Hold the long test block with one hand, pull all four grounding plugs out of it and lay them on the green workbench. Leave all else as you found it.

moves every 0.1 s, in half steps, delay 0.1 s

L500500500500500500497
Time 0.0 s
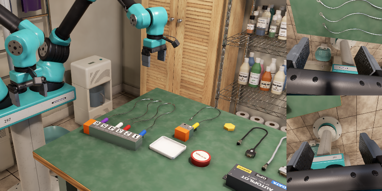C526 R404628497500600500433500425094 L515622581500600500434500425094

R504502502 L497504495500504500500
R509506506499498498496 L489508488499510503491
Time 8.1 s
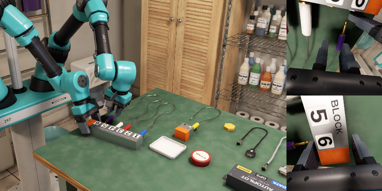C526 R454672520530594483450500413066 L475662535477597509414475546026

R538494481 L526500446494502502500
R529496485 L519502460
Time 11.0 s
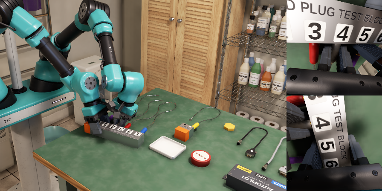C526 R464671517531594485455500411052 L479669525475597502413477542015

L513500525504500499500
L513500525
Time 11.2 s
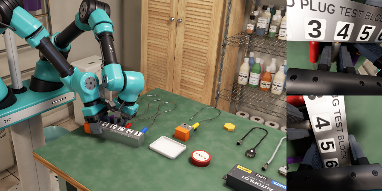C526 R464671517531594485455500411052 L480669526475597502412477542015

L511500524
L513500525
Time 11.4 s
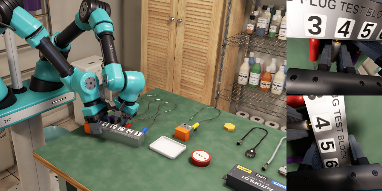C526 R464671517531594485455500411052 L480669527475597502412477542015

L514500527
L513500525
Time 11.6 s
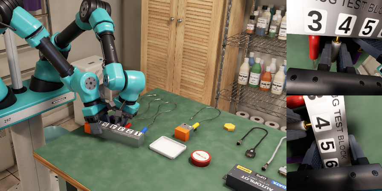C526 R464671517531594485455500411052 L481669529475597502412476542015

L508500519
R501500497 L506500515
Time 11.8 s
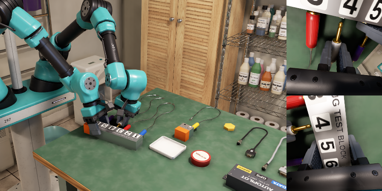C526 R463671515530594483450500413052 L482669531475597504412476542015

L506502515501502497500
L506506513498502494500
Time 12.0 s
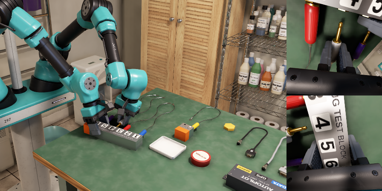C526 R463671515530594483451500413052 L483670533476597504412476542015

L504510509498502489500
L501514509498504489500
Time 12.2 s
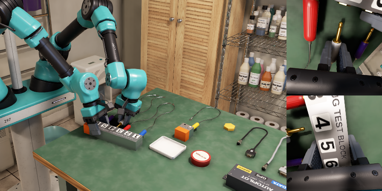C526 R463671515530594483450500413052 L484670534478598503412479543015

L501514504498504489500
L501512502499502491500
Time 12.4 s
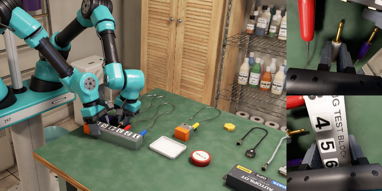C526 R463671515530594483450500413052 L484672535483598503412483545015

R500500500 L498504501499502496500
hold
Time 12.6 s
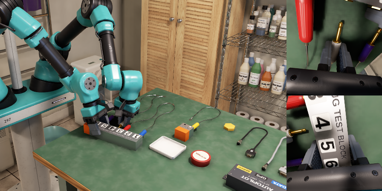C526 R463671515530594483450500413052 L484673535485599503412486545015

L500500500
hold
R500500500500500500514 L500500500500500500511
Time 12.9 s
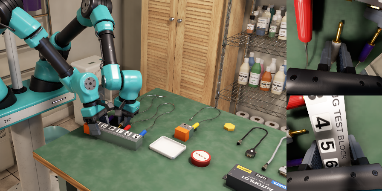C526 R463671515530594483450500413052 L484673535486599502412486546015

hold
hold
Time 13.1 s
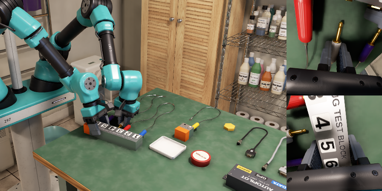C526 R463671515530594483450500413058 L484673535486599502412486546015

hold
L500498500
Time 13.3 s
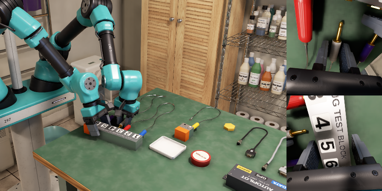C526 R463671515530594483450500413066 L484673535486599502412486546026

L502484499
R502500499 L507466495
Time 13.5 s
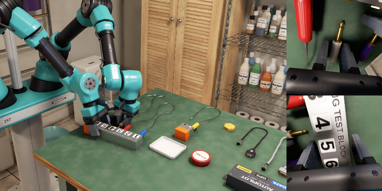C526 R463671515530594483450500413066 L484673535486599502412486546026

R509500496 L511450480499500503500
R518500490 L515446463502502506500
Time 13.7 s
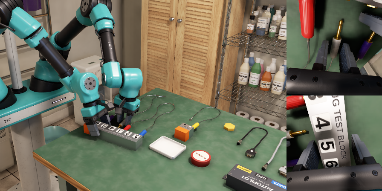C526 R463671515530594483450500413066 L484669535486599502412486546026

R526500485 L516466443502502511500
R529500482 L517488430502502513500
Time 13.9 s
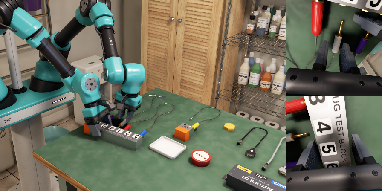C526 R465671514530594483450500413066 L486663531484599503413484546026

R526500485 L514500439501502512500
R519500489 L509502457501502509500
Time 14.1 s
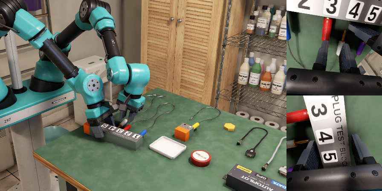C526 R468671512530594483450500413066 L488661523479598504414479547026

R511500495 L504502478
hold
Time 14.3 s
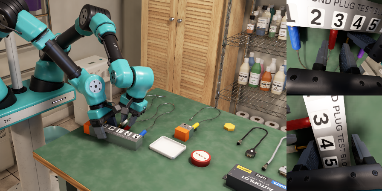C526 R470671511530594483450500413066 L489661518475597504415476547026

hold
hold
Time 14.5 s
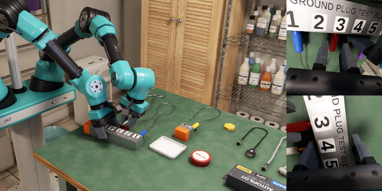C526 R471671511530594483450500413066 L489662517475597505415476547026

R500500500500500500460 L497516502
R500500500500500500460 L494532502
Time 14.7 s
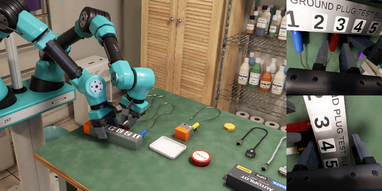C526 R471671511530594483450500413065 L489662517475597504415476547026

R500500500500500500460 L491536501
R500500500500500500460 L491530501
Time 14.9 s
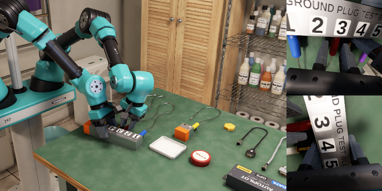C526 R471671511530594483450500413052 L488666517475597505415476547026

R500500500500500500490 L496520501
R500500500500500500490
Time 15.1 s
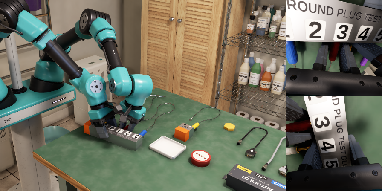C526 R471671511530594483450500413052 L487669518475597505415476547026

R500500500500500500490
L500500500498500501474
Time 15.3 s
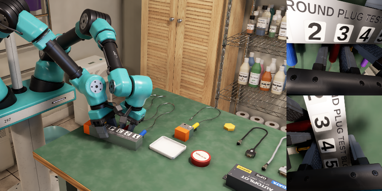C526 R471671511530594483450500413052 L487669518475597505415476547026

hold
L500500500500500500500
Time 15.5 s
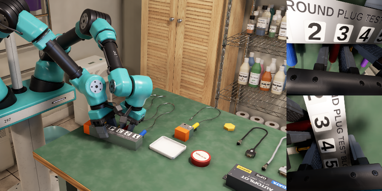C526 R471671511530594483450500413052 L487669518474597504415476548019

hold
hold
